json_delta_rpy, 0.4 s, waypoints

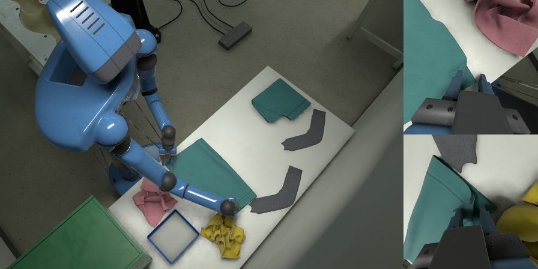R 631 -259 848, 18 29 -94, 14 -95 -26, 40. L 226 -91 851, 2 -48 -88, -97 -21 9, 40. Base. Camera 484 -662 2513, -5 43 -90, 98 19 3

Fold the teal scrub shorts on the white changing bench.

{"right": {"position": {"x": 0.5, "y": -17.1, "z": 128.3}, "rotation": {"roll": -0.1, "pitch": 0.0, "yaw": 0.0}}, "left": {"position": {"x": -15.7, "y": -6.7, "z": 128.0}, "rotation": {"roll": -0.1, "pitch": 0.2, "yaw": 0.0}}, "base": {"forward": -0.1, "left": -0.1, "turn_left": 0.0}}
